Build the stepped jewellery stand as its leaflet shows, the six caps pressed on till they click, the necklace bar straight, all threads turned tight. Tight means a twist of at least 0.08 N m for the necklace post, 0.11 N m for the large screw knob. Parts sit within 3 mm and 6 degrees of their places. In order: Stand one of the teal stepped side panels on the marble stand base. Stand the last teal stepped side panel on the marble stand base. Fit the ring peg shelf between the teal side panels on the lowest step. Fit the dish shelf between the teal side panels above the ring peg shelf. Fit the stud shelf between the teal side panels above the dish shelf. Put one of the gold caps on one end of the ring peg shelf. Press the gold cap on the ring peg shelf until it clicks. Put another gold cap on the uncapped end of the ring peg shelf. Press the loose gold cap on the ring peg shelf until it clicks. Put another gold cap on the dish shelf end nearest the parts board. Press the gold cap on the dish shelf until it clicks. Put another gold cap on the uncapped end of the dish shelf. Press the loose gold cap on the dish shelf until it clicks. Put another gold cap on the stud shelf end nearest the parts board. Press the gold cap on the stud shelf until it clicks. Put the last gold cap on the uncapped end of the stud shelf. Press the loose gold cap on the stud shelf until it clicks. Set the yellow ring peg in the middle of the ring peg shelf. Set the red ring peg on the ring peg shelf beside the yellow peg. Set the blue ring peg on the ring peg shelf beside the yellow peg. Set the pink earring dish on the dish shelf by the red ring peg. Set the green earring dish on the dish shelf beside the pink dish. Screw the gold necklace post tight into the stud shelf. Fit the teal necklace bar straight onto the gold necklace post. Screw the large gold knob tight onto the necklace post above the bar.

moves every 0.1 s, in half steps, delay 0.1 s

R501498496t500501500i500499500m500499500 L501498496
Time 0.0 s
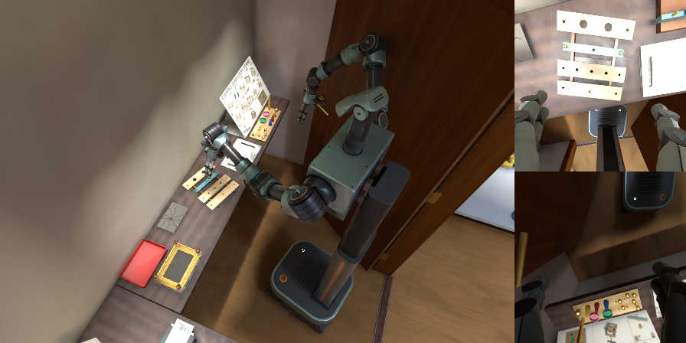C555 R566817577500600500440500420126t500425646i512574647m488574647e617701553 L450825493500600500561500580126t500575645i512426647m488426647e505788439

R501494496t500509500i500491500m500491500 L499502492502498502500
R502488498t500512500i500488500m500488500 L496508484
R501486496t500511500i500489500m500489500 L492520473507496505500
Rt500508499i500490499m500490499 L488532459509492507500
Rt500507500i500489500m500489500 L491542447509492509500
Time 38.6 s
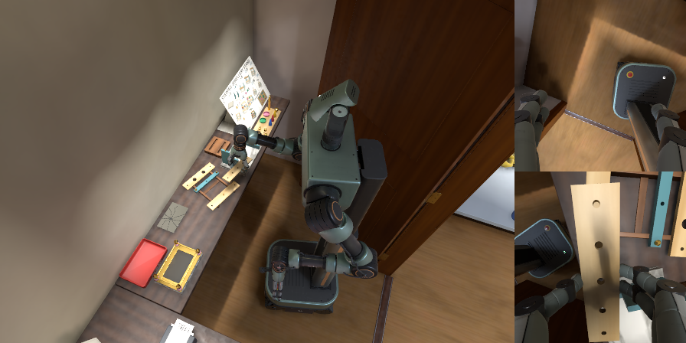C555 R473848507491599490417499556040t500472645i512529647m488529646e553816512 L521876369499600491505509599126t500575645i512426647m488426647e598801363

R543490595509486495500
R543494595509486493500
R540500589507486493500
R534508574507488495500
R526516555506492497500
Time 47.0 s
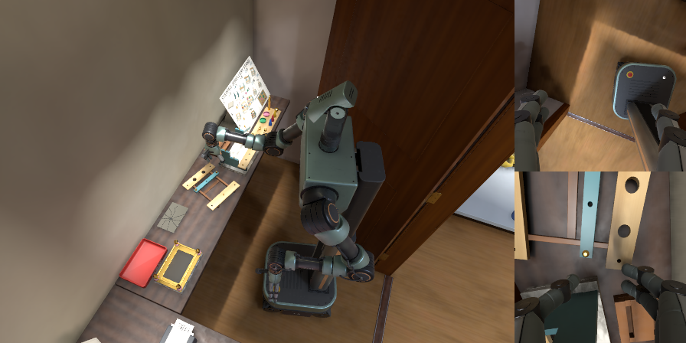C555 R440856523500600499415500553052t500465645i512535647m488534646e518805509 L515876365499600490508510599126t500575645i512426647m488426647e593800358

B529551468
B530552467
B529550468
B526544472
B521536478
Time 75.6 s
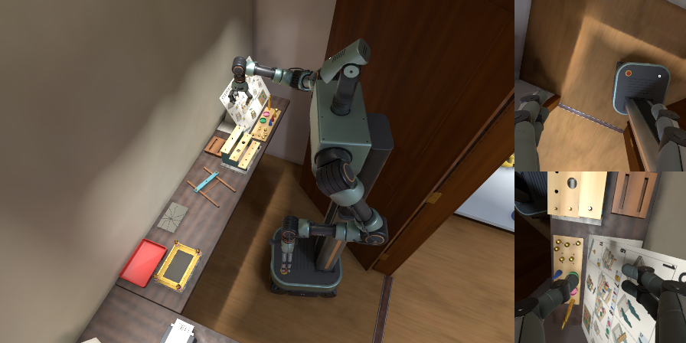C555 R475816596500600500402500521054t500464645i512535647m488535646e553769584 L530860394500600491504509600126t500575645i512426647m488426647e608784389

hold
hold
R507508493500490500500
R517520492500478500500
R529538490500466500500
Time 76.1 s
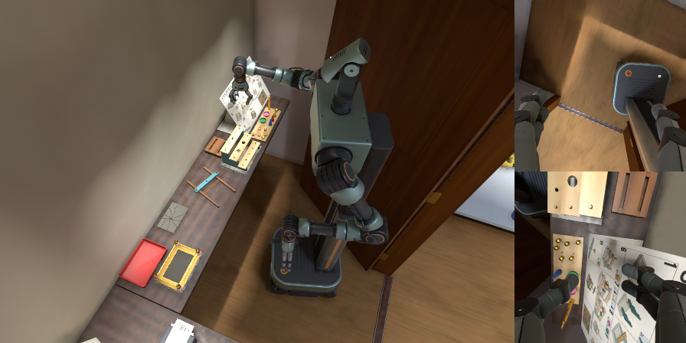C555 R475817597500600500402500519054t500464645i512535647m488535646e553769584 L531860394500600491504509600126t500575645i512426647m488426647e608784389

R537550487500454500500
R548568481500438500500
R554578479500426500500
R558586478500422500500
R556584478500422500500
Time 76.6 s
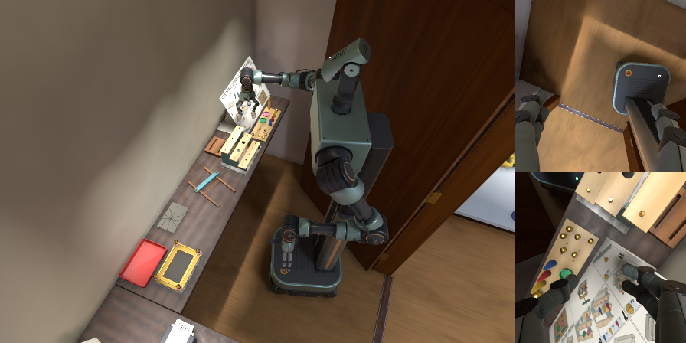C555 R485833593500600500404500471054t500464645i512535647m488535646e564771584 L531859395500600491504509600126t500575645i512426647m488426647e608784389

R558586478500422500500
R552578481500428500500
R542568482500442500500
R531556488500456500500
R521542491500472500500
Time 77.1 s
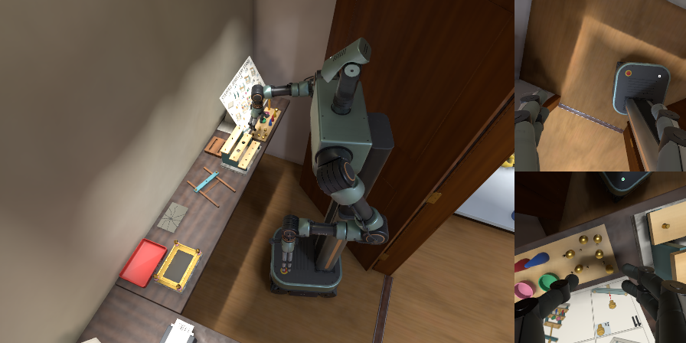C555 R499854588500600500442500418054t500464645i512535647m488535646e575777579 L531859395499600491504509600126t500575645i512426647m488426647e608784389

R511528494502486500500
R504522497502494500500
R502520498
R500510498
R500502498
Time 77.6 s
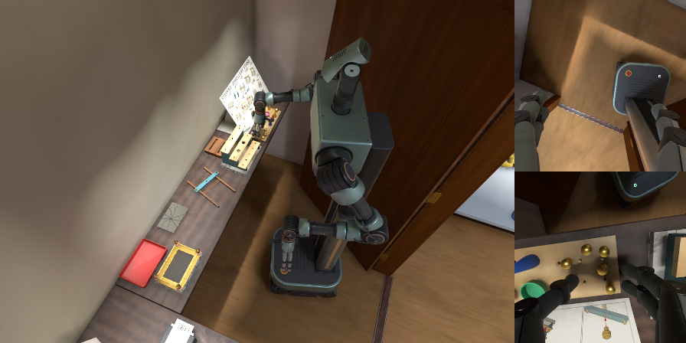C555 R502863587500600500455500411054t500464645i512535647m488535646e576781575 L531859394499600491504509600126t500575645i512426647m488426647e608784389

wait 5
R500498500
hold
hold
hold
Rt500508500i500492500m500492500
Rt500512500i500488500m500488500
Rt500512500i500488500m500488500
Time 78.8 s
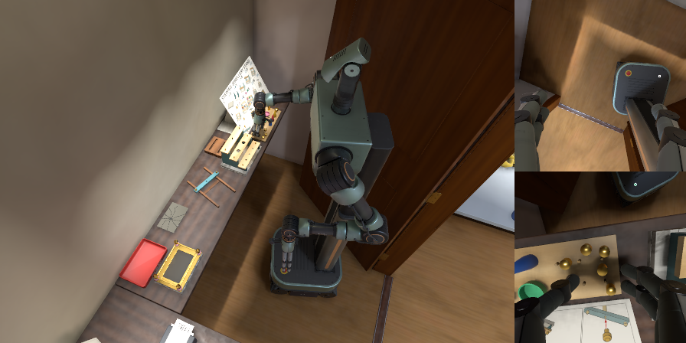C555 R502864587500600500454501411051t500465645i512534647m488534646e576781574 L531859395499600491504509600126t500575645i512426647m488426647e608784389

Rt500502500i500499500m500499500
Rt500506499i500495499m500495499
Rt500503500i500497500m500497500
Rt500504500i500495500
Rt500500501i500499500m500500501
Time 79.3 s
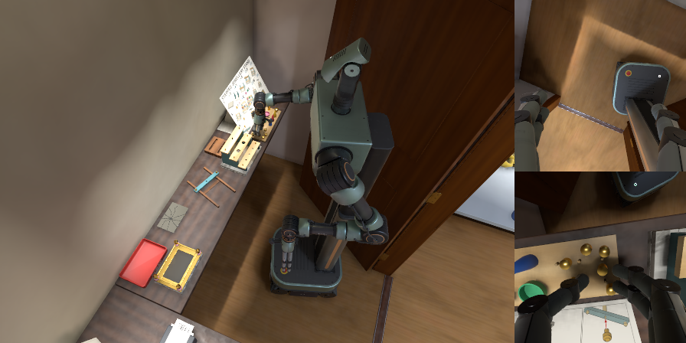C555 R502864587500600500454501411027t500478645i512522646m488522646e576781574 L531859395499600491504509600126t500575645i512426647m488426647e608784389

Rt500509497i500493498m500494498
Rt500501500i500498500m500498500
Rt500506498i500495499m500495499
Rt500497501i500502501m500501501
R500506500
R500516498498500502500i500502501
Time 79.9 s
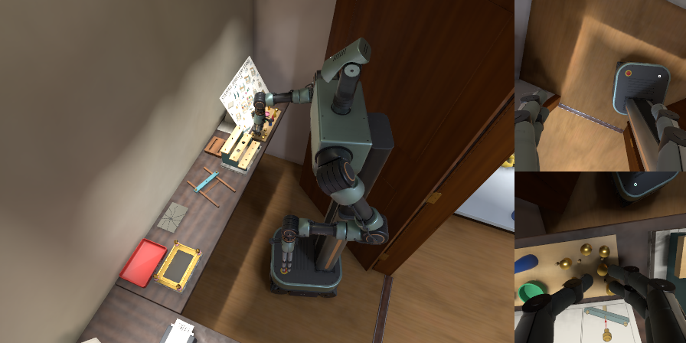C555 R502864587500600500454501411018t500483644i512517646m488518646e576781574 L531859395499600491504509600126t500575645i512426647m488426647e608784389

R500522498t500498501
R502518500
R502514498
R502514498
R500510498
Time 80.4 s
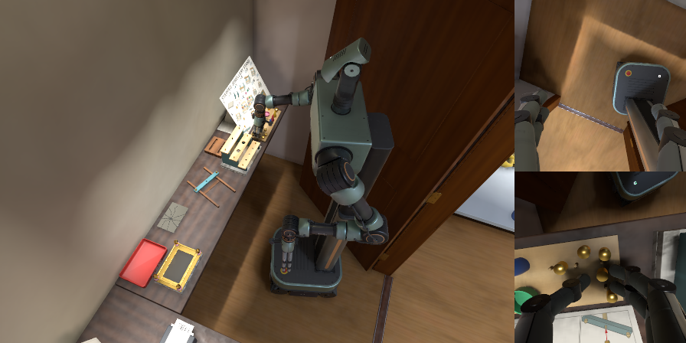C555 R501868587500600499454499411023t500479645i512519647m488520646e575783572 L531859395499600491504509600126t500575645i512426647m488426647e608784389

hold
hold
R502498500
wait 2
Rt500504500i500496500m500496500
Rt500505500i500495500m500495500
Rt500505500i500495500
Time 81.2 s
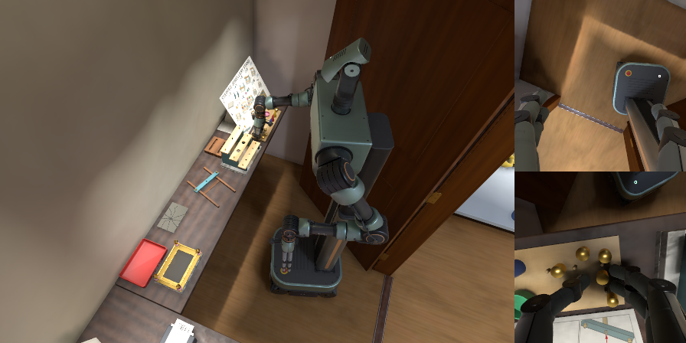C555 R501870587499600500454499411023t500479645i512519647m488520646e575784571 L531859395499600491504509600126t500575645i512426647m488426647e608784389

Rt500505500i500495500m500495500
Rt500505500i500495500m500495500
Rt500505500i500495500m500495500
Rt500502499i500498499m500499499
Rt500505497i500496498m500497498
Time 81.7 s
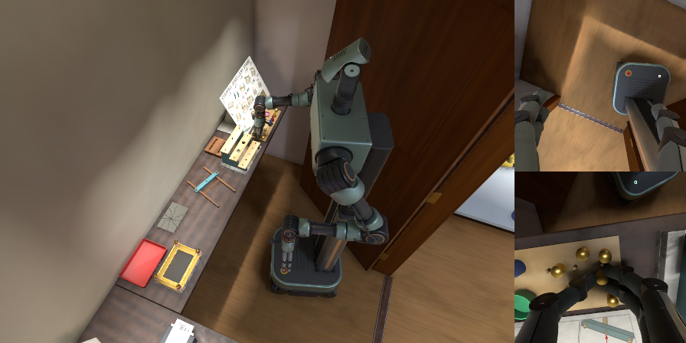C555 R502870587499600500454499411008t500487646i512512647m488512647e575784571 L531859395499600491504509600126t500575645i512426647m488426647e608784389

Rt500508496i500494497m500495497
hold
R500496498t500505498i500495498m500496499
R500486498t500503499i500496499m500497500
R502472498
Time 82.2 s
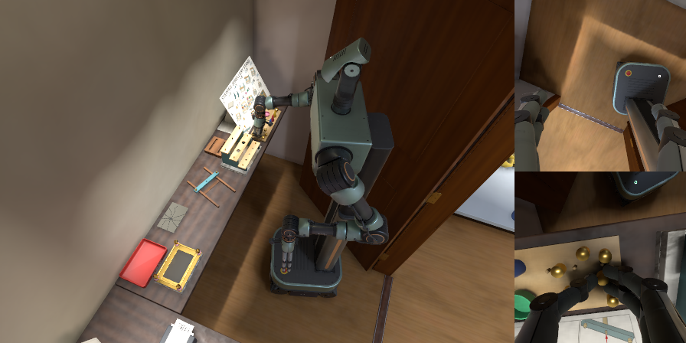C555 R501870587500600500454499411005t500489644i512511646m488511645e575784571 L531859395499600491504509600126t500575645i512426647m488426647e608784389

R506462487
R511458474
R515452448500498500500
R518450425500496500500
R505450417498494500500
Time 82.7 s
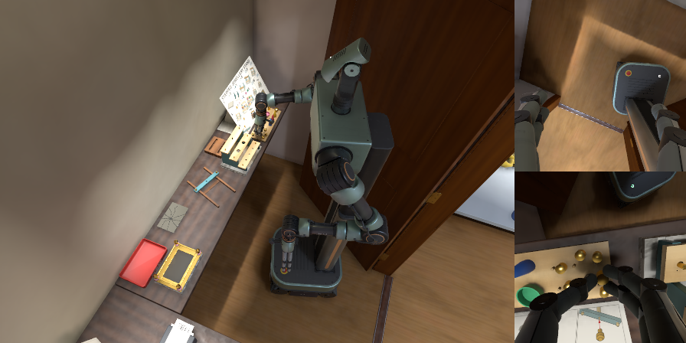C555 R503862583499600500454500411006t500488645i512511646m488511646e580780575 L531859395500600491504509599126t500575645i512426647m488426647e608784389

R486452425498494498500t500505498i500495498m500496498
R468460440t500506498i500494498
R457470453500496500500
R465488468t500507497m500495498
R481504482
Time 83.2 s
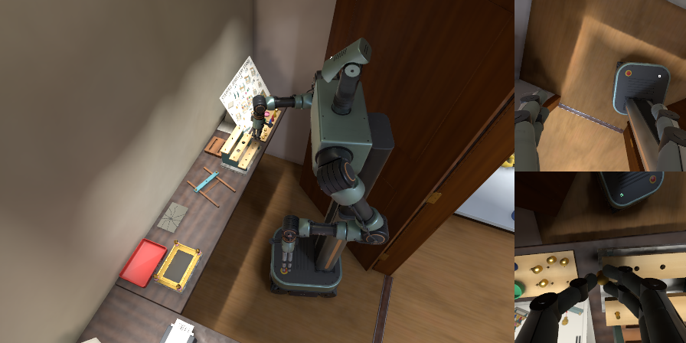C555 R500850565500600499458499409005t500488645i512511646m488511646e578786568 L531859394499600491504509600126t500575645i512426647m488426647e608784389

R495514495
R502518498i500494497
R502512500
hold
hold
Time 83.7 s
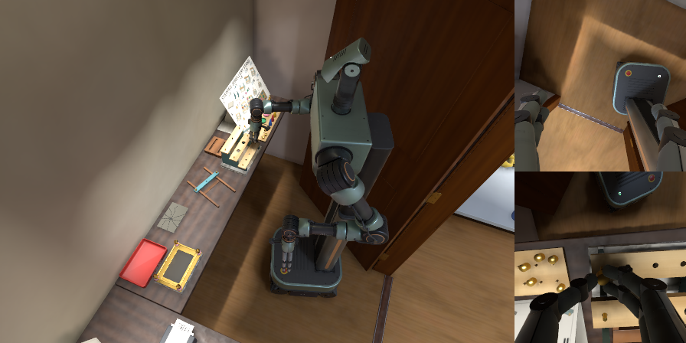C555 R496852562499600499459499409005t500489645i512511646m488511646e576790563 L531859395499600491504509600126t500575645i512426647m488426647e608784389

hold
R502508500498500500500
R502516500
R502516498
R500512498
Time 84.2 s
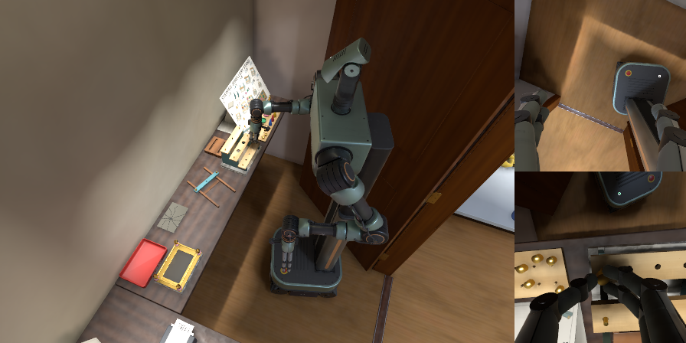C555 R496854562499600498459498409005t500489645i512511646m488511646e576790562 L531859394499600491504509600126t500575645i512426647m488426647e608784389

R500510500
R502508500
R502504500
hold
hold
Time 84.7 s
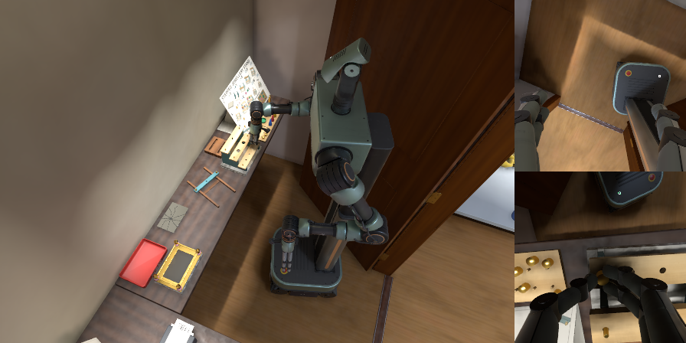C555 R496857561499600498459498409005t500489645i512511646m488511646e575791561 L531859394499600491504509600126t500575645i512426647m488426647e608784389

hold
Rt500503499i500497499m500497499
Rt500499500i500499500m500499500
Rt500498500i500502500m500502500
Rt500498500i500503500m500503500
Rt500497500i500504500m500504500
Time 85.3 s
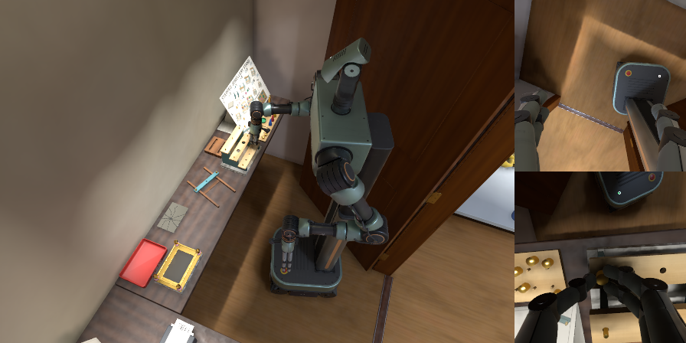C555 R496857562499600498459498409008t500486645i512512646m488512646e575791561 L531859394499600491504509600126t500575645i512426647m488426647e608784389

Rt500494500i500507500m500507500
Rt500494500
hold
hold
hold
R500492498
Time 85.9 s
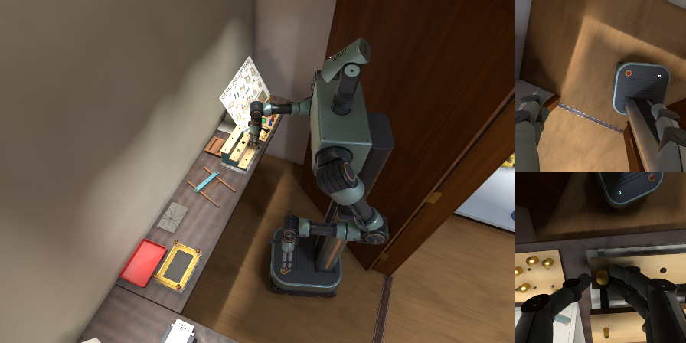C555 R496857562499600498459498409022t500480645i512519646m488519646e575791561 L531859394499600491504509600126t500575645i512426647m488426647e608784389

R500478498502498498500
R497474492504498497500m500501500
R493482481
R490492473
R490498473
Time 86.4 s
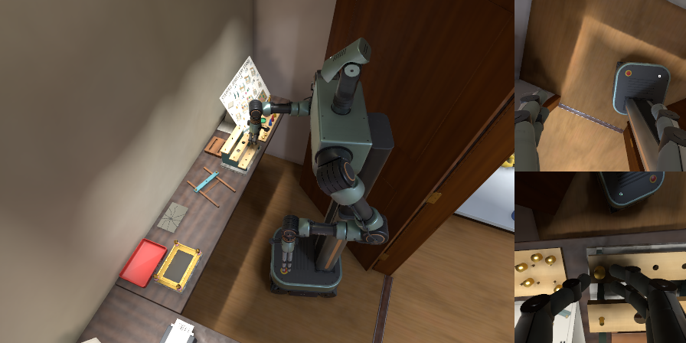C555 R495854560500600500460500408023t500480645i512520646m488520646e574791560 L531859395499600491504509599126t500575645i512426647m488426647e608784389

R493500479
R497500490
hold
hold
hold
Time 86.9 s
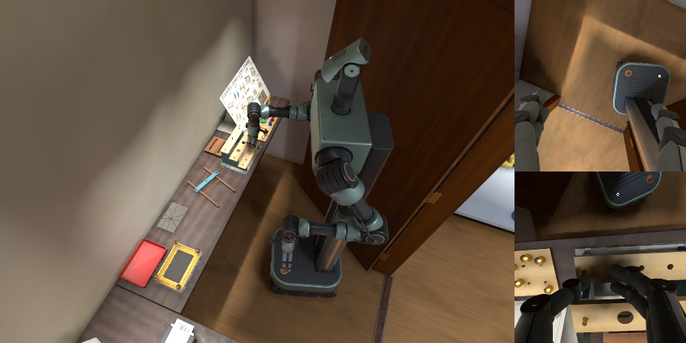C555 R493854556501600500460500408023t500480645i512520646m488520646e573794555 L531860394499600491504509600126t500575645i512426647m488426647e608784389

hold
R502500500
hold
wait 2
R502504502
R502508502
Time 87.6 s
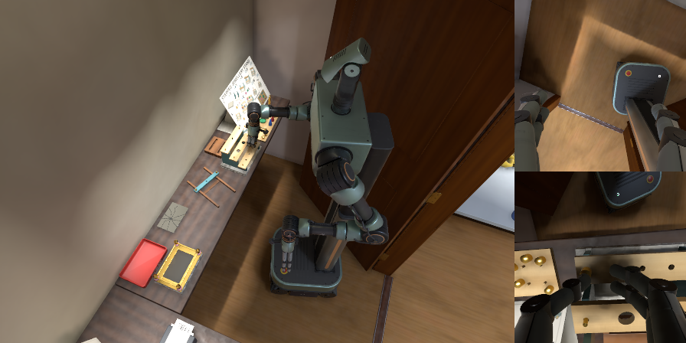C555 R494854556501600500460500408023t500480645i512520646m488520646e573794555 L531860394499600491504509600126t500575645i512426647m488426647e608784389

R502512500
R500514500t500498501
R500520500
R502522500
R502522500t500496503
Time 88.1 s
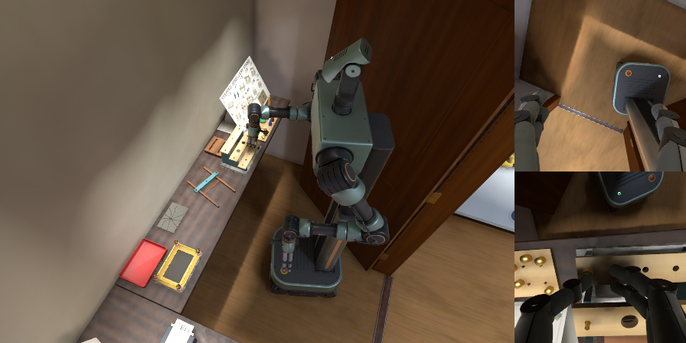C555 R494855556500600501460501408021t500482644i512520646m488520646e572794555 L531860394499600491504509600126t500575645i512426647m488426647e608784389

Rt500495503
Rt500494504
Rt500492504
R500520500t500492505
R500510500t500491504
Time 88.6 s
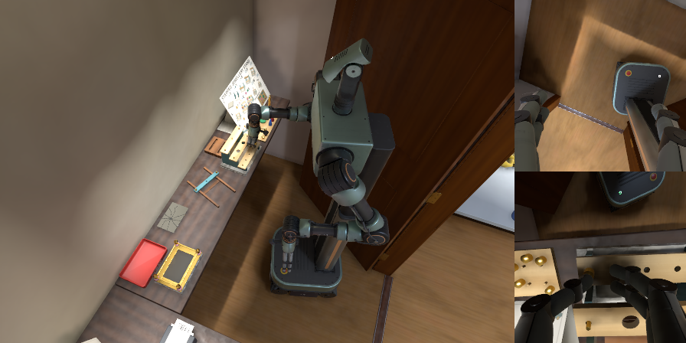C555 R494855556500600502460502408020t500483643i512520646m488520646e572794554 L531860394499600491504509600126t500575645i512426647m488426647e608784389

R502498500t500491504
R503484504496498501500t500492503
R505472507498494500500t500495502
R510468515498480500500t500502499
R517476524498464500500t500505498
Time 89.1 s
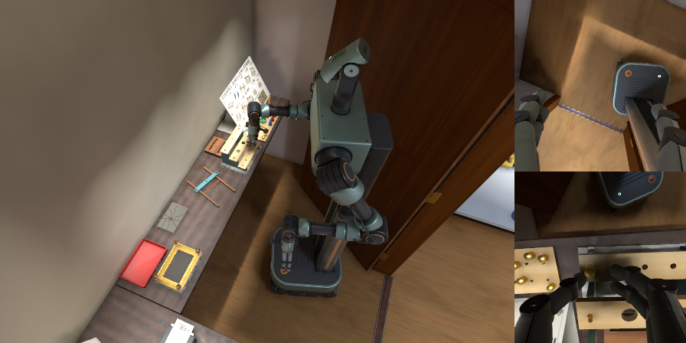C555 R494853557500600501461501408029t500474648i512520646m488520646e573793557 L531860394500600491504509600126t500575645i512426647m488426647e608784389

R523492537500446500500t500505498
R527508547500434500500
R530516555500426500500t500502499
R530518557500422500500
R532520556500420500500
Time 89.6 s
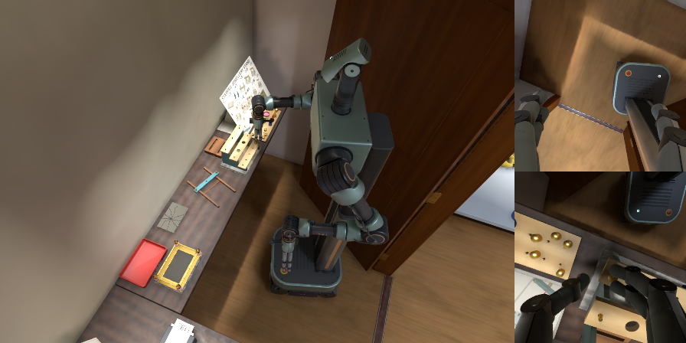C555 R500851567500600500511500401024t500478646i512520646m488520646e578784570 L531859394499600491504509600126t500575645i512426647m488426647e608784389

R532520556500420500500
R532518554500422500500
R529518551500428500500
R524520543500438500500
R519520534500450500500
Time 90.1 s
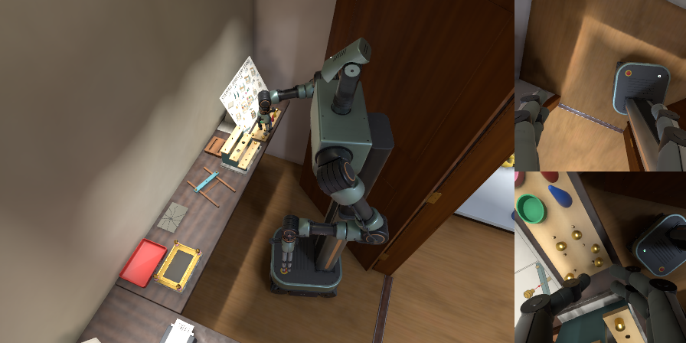C555 R508857582500600500574500432024t500479645i512520646m488520646e583774581 L531859395499600491504509600126t500575645i512426647m488426647e608784389

R511518519500468500500
R507518509500484500500
R503518504
R502518500
R500512498
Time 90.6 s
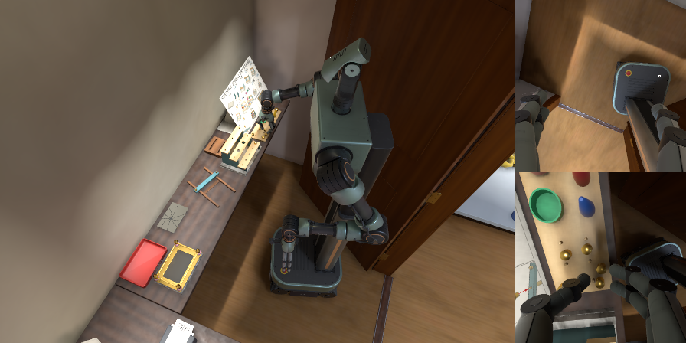C555 R511862588500600500589500454024t500479645i512520646m488520646e584774581 L531859395499600491504509600126t500575645i512426647m488426647e608784389

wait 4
R502498498
hold
R502498498
hold
hold
hold
R500510498500498502500
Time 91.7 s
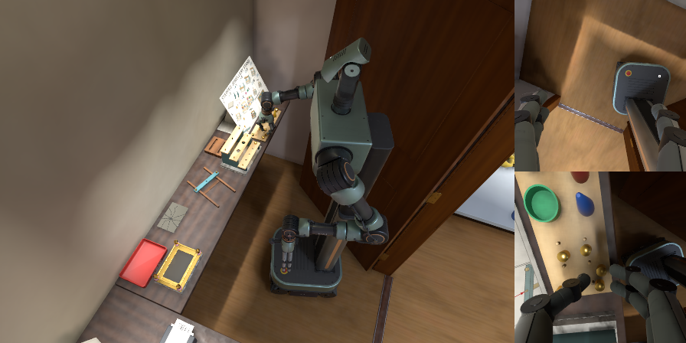C555 R511864588500600500589500454024t500479645i512520646m488520646e584775579 L531859395499600491504509600126t500575645i512426647m488426647e608784389

R500520498
R500522498
R499516496
R500512498
R500510498
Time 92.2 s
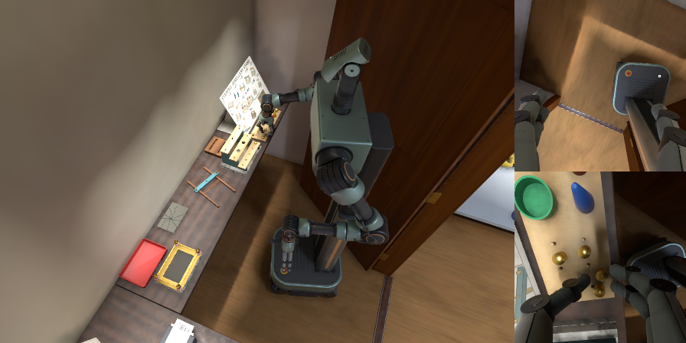C555 R511868588500600500589500455024t500479645i512520646m488520646e583778576 L531859395499600491504509600126t500575645i512426647m488426647e608784389

R500508498
hold
hold
hold
Rt500505500i500496500m500496500
hold
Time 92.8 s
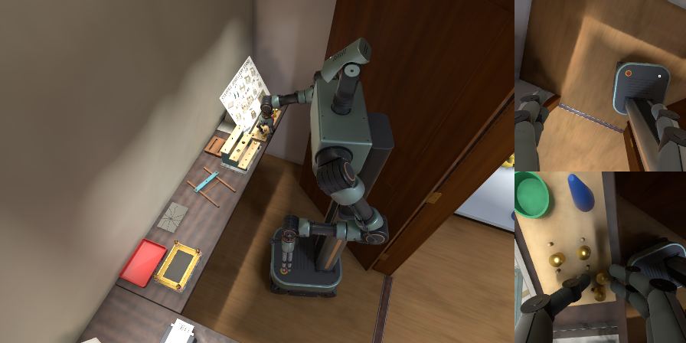C555 R510870587499600500589500455023t500479645i512520646m488520646e582780575 L531859395499600491504509600126t500575645i512426647m488426647e608784389

Rt500505500i500496500
Rt500505500i500496500m500496500
Rt500505500i500496500m500496500
Rt500505500i500496500
Ri500496500m500496500
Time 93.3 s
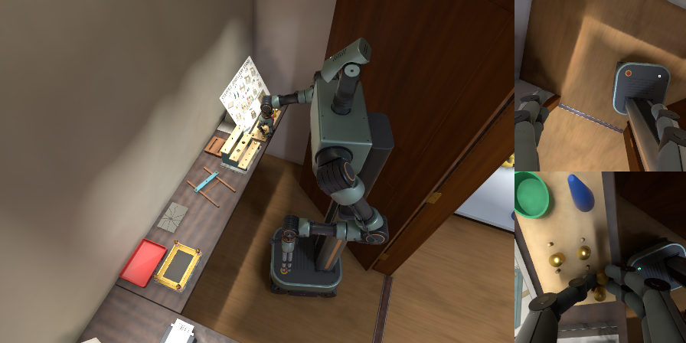C555 R510870587499600500589500455010t500487645i512514646m488514646e582779575 L531859395499600491504509600126t500575645i512426647m488426647e608784389

Rt500499500i500501500m500496500
Rt500503499i500498499m500499500
Rt500507497i500495498m500498499
Rt500506497i500496498m500500499
Rt500505498i500496499m500498499
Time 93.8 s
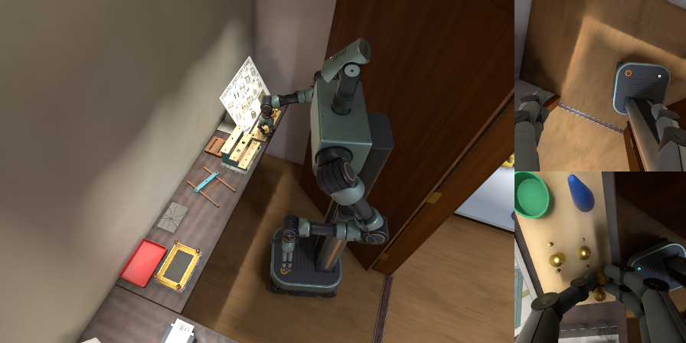C555 R510870588500600500589500455006t500489645i512513646m488512646e582779575 L531859395499600491504509600126t500575645i512426647m488426647e608784389

R500492500i500495498
R500480500m500496499
R500468498
R499460492500504500500
R494456485500516500500
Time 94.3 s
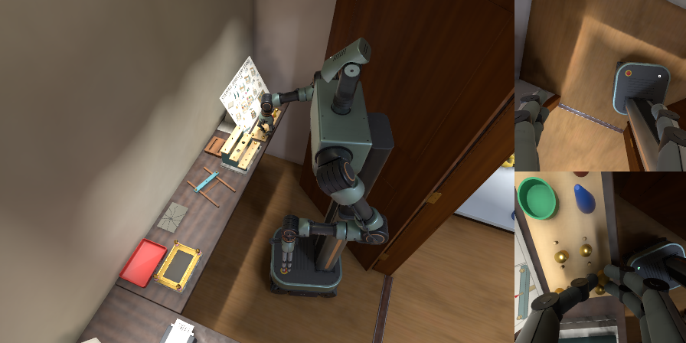C555 R510867588500600500589500455006t500489645i512513646m488512646e583777577 L531859395499600491504509600126t500575645i512426647m488426647e608784389

R488456473500532500500
R480460460500548500500
R473464449498562500500
R467468434498570500500
R464472424500570498500t500506498
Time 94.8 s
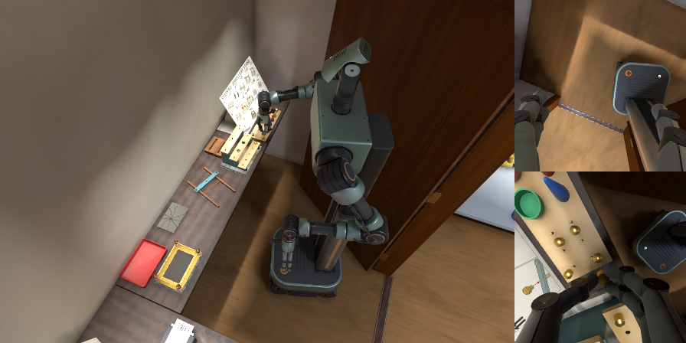C555 R505855578499600500564500423006t500489645i512513646m488512646e583776579 L531859395499600491504509599126t500575645i512426647m488426647e608784389

R458472413500566498500t500507497i500494498m500496498
R457476407498558500500i500493498m500495498
R457480405498550500500t500506497i500494498m500496498
R457484403500544500500t500504499i500495499m500497499
R457484405500540500500
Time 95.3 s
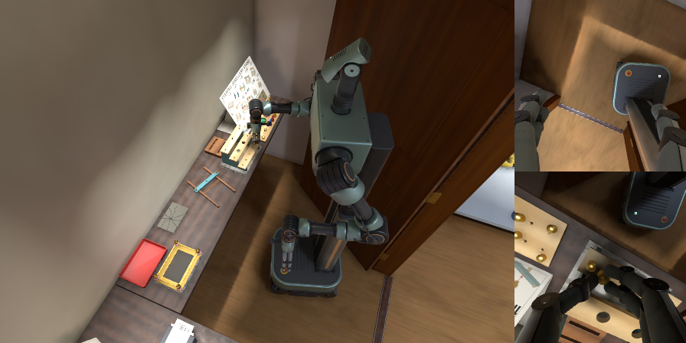C555 R495850557499600499518499402005t500490645i512513646m488512646e575791560 L531859394499600491504509599126t500575645i512426647m488426647e608784389

R457484403500540500500
R457484405500540498500t500505498
R460488411500538498500
R465498422500532500500
R474510439500526500500
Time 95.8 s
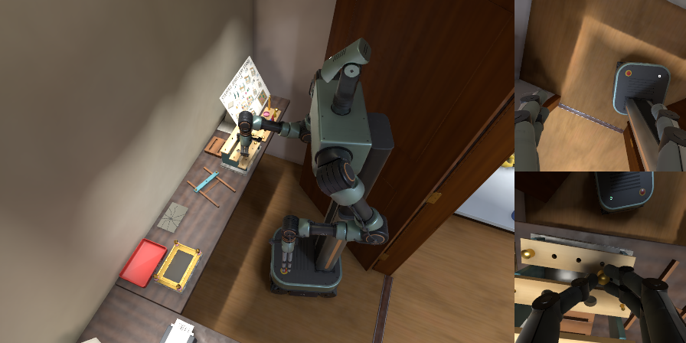C555 R482846530500600499478499402006t500489645i512513647m488512646e561801529 L531860394500600491504509600126t500575645i512426647m488426647e608784389

R482518458500518500500
R491520481500510502500
R499520494
R502520500
R502516500
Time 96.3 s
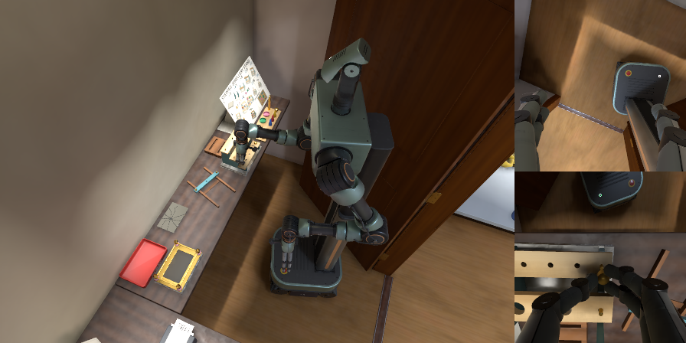C555 R479851522500600499467499406006t500489645i512513647m488512646e558800517 L531860394500600491504509600126t500575645i512426647m488426647e608784389

R502508502
hold
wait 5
R500498502
hold
hold
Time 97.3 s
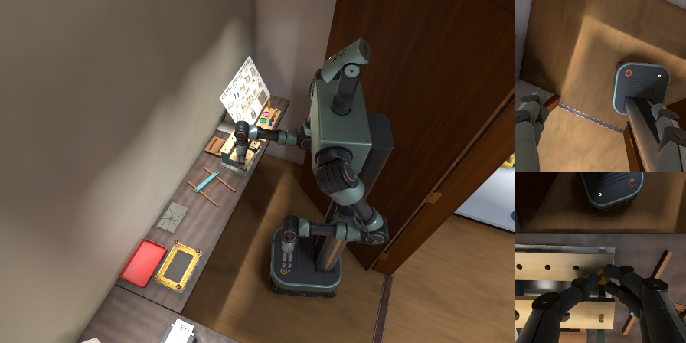C555 R479853523499600499467499405006t500489645i512513647m488512646e558800518 L531860394499600491504509600126t500575645i512426647m488426647e608784389

hold
R504508501498500500500
R504516501
R504518501
R502512500
R502510500
